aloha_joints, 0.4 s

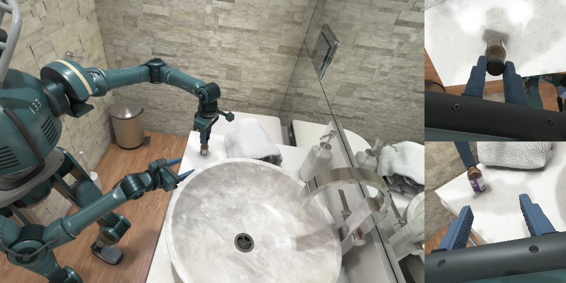R joints 35 -12 -57 79 -138 34 -18, 432 300 920, 28 92 -26, 95 -30 -1, 64. L joints 62 74 -53 96 -97 99 -161, 431 445 945, 1 0 -100, 0 -100 0, 23. Torso joints 367. Camera 749 -205 1608, -29 67 -68, 87 48 9
[1.074, 1.295, -0.932, 1.681, -1.687, 1.733, -2.811, 0.21, 0.610, -0.214, -0.997, 1.378, -2.401, 0.590, -0.311, 0.58, 0.367]

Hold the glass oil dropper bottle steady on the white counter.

[1.118, 1.207, -0.924, 1.742, -1.695, 1.803, -2.679, 0.00, 0.610, -0.213, -0.997, 1.378, -2.402, 0.590, -0.311, 0.58, 0.367]
